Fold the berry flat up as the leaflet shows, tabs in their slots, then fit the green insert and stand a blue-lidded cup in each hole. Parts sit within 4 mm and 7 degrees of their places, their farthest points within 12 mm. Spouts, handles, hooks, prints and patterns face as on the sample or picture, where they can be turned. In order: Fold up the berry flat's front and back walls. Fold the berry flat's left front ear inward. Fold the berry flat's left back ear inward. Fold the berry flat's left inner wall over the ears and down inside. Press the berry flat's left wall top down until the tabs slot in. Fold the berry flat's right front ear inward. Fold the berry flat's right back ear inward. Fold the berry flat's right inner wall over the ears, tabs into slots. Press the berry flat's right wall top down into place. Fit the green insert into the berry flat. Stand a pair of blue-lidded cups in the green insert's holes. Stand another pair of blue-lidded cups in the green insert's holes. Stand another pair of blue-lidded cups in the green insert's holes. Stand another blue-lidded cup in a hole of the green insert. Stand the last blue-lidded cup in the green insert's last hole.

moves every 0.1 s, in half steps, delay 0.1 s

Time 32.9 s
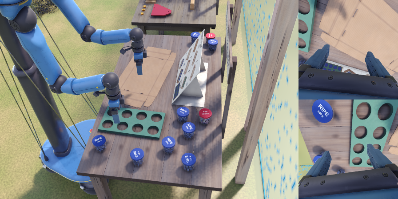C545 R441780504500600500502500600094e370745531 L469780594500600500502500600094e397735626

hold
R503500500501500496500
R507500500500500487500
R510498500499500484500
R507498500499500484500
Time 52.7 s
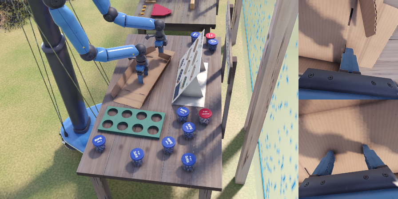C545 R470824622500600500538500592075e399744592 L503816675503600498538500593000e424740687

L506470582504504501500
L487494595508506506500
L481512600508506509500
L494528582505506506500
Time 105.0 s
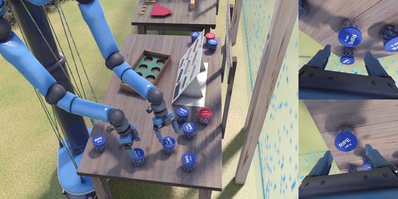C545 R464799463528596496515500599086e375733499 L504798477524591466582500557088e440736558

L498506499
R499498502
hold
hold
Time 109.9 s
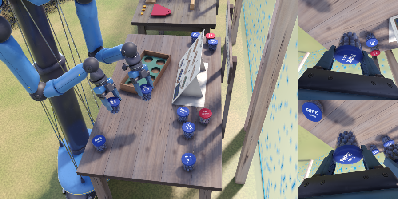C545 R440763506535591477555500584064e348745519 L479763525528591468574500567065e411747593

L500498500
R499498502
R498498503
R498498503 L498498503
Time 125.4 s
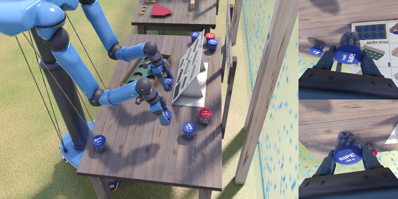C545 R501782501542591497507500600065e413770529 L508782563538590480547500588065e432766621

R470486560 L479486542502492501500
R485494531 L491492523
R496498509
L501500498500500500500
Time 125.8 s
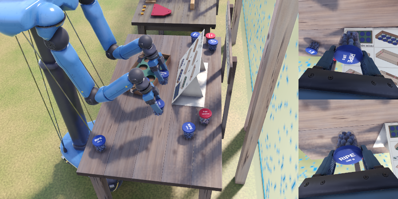C545 R494779514543590498505500600065e407772534 L503779572539591482542500591065e428769625

hold
B500501500
B497507500
B493517501
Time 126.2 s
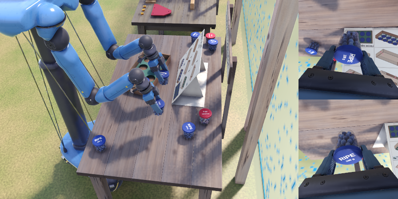C545 R495779514542591499505499600065e407772534 L503779572539591482542500591065e428769625

B488528501
B484536501
B482540501
B482540501
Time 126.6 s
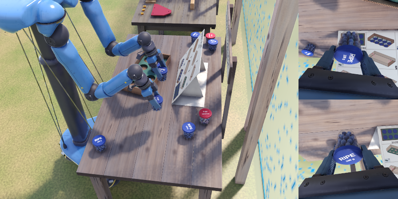C545 R492779525542591499504499600065e405772545 L501779583538591483542500591065e426769636

B484536501
B488528501
B493517501
hold
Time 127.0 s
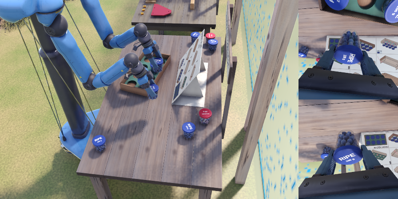C545 R488778545543590499504500600065e401772563 L496779602539590482541500591065e421769654

hold
hold
hold
hold
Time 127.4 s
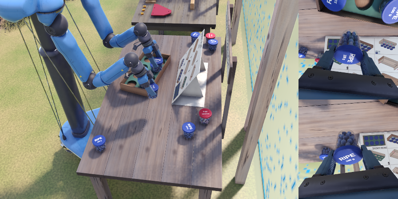C545 R488779545542591499504499600065e401772564 L496779602539591483541500591065e421769655

hold
hold
hold
hold
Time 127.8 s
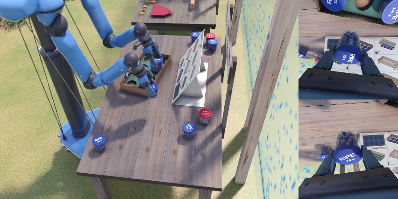C545 R488779546542591499504499600065e401772564 L496779603539590482541500591065e421769655

hold
R487504518500498500500 L490502513500498500500
R475508541497496500500 L482508531500496500500
R462512564497496500500 L474512548500492500500
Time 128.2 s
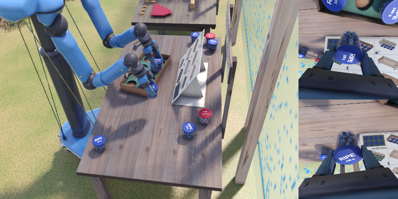C545 R487779546542591499503499600065e399773565 L496780604539591483541500591065e420769656

R456514579500496500500 L468514556500490500500
R454518585502494501500 L466518559500490500500
R456518587502494501500 L468518561500490500500
R456518587501494498500 L468518561500490500500
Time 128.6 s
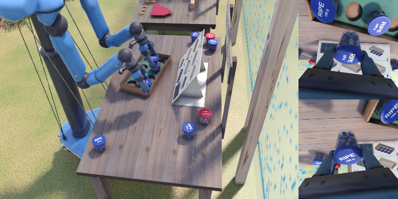C545 R478783562542591500500500600065e388775570 L489783615540590485535500594065e412773664

R456518587501494498500 L469518559502490501500
R454518585 L468518561502490501500
R454518585502496501500 L468518561500490500500
R454520585502494501500 L468520561500488500500
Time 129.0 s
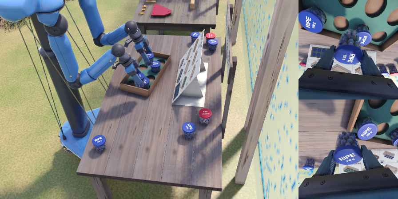C545 R467787581543590501497500600065e375776572 L482787628540591488528500596065e401776672

R457522585500494500500 L469522559500490500500
R460530580500494500500 L470530557500490500500
R462542571502494501500 L472542551500490500500
R474548548 L481548533
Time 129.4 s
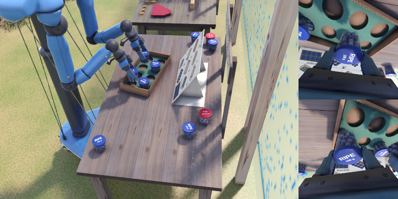C545 R457793600542591503493501600065e368776568 L474793642541591491520500598065e388776681

R489546522 L492546514
R496528505 L498528503
R500508500
hold
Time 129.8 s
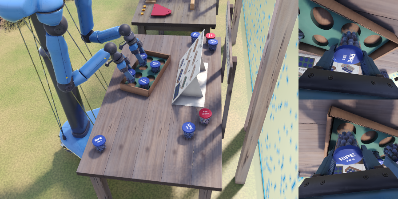C545 R453802606542591504491500600065e364776565 L472802646542591492517500598065e380775684

R500498500 L500498500
R500502500 L500502500
R496520502 L499520502
R493540502 L497538500
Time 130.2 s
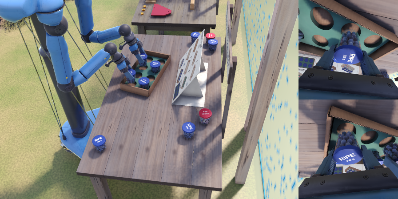C545 R454802606542591504491500600065e364776565 L472802646542591492517500598065e380775684

R494546501 L498542499
R498540499500500500512 L498540499500498500513
R500522500 L497524500
hold
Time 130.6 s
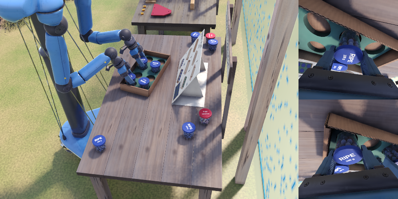C545 R453811607542591504491500600065e362775564 L471811646542591493517500599065e377775686

L500500500
hold
R498500499
R498496499 L500494500
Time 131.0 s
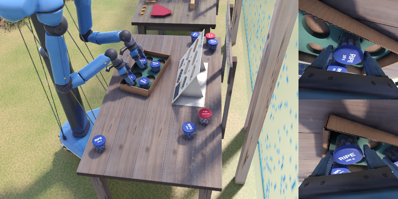C545 R453812607542591504491500600077e361775563 L471812646542591493516500599078e377775686

R500472500 L500472500
R506450495 L506450505
R524450468500500497500 L532450521501498498500
R545462439500500497503 L557462540501496498500
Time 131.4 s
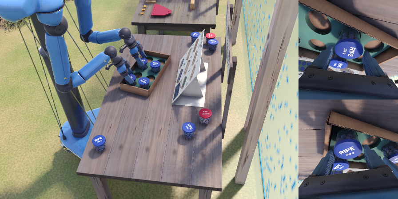C545 R453806606542591504491500600077e363775564 L472806646542591493517500599078e379775685

R558480421 L573480549501494498500
R563492415500500497500 L578494553500494497503
R563498415 L579498554500494497500
R562498416500500497504 L578498553501494496500
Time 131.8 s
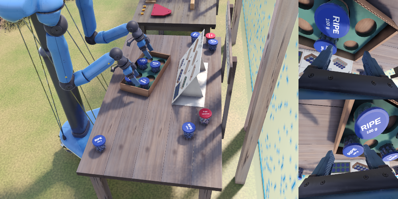C545 R465801590544590505491500600077e367776570 L486801657543590494513500599078e388776679

R562498416498500496500 L578496553501494496500
R562498414498500496500 L577498554500494497504
R563498415500500497500 L577498554501494496500
R563500415500502497500 L578498553501494496500
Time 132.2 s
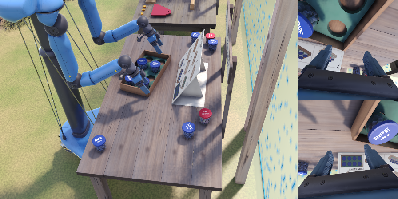C545 R479801572546589505490500600081e378776572 L503801669545589496509500600082e402776677

R563498415498502496500 L578498553501492498500
R562498416498500496503 L578498553501492498500
R562498416500500497500 L578496553501494496500
R560498415500502497504 L576496552501494496503
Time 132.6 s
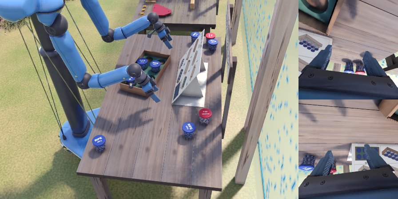C545 R494800553548588504490500600081e392775568 L521801682547588499504500600082e417773679

R560496415500502497500 L575498553501494496500
R562496416501500496505 L577498554500494497500
R560498415 L577498554500494497500
R560498415498500496500 L576496552501494496503
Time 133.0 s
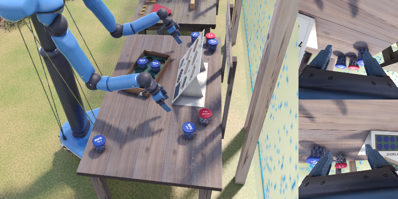C545 R508800535549587505491500600086e407770559 L538800694549587501499500600084e432767683

R562496416 L576498552501494496500
R561496418500502497500 L576498552500494497500
R560498420500502497503 L575496550500494497500
R556498424500500497500 L571498548501494496500
